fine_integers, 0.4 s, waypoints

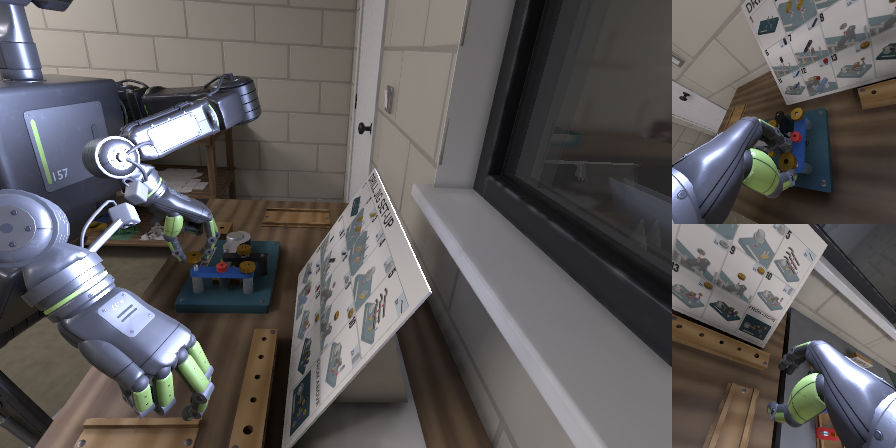R 504 -341 122, -1 0 -100, 100 0 -1, 50, tips 15 14 124, 24 79 125, 6 79 125, -10 41 66, -21 39 59. L 351 -36 107, -1 0 -100, -70 -71 1, 22, tips 15 -26 124, 23 -63 126, 6 -64 125, -11 -42 56, -22 -42 51. Base. Camera 730 -585 478, -17 89 -43, 98 21 6
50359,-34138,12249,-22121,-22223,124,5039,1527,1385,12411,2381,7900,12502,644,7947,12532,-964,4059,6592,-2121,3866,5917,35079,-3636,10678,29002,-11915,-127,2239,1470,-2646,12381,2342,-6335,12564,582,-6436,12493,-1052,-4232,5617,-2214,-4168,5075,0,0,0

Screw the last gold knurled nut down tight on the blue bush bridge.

50351,-34046,12284,-22218,-22138,121,5040,1528,1338,12427,2378,7906,12500,640,7978,12527,-968,4040,6535,-2069,3883,5852,35051,-3478,10202,29007,-11937,341,749,1655,-3918,12074,2289,-5627,12346,643,-5867,12240,-1073,-4253,5603,-2179,-4166,5061,-49,-33,1
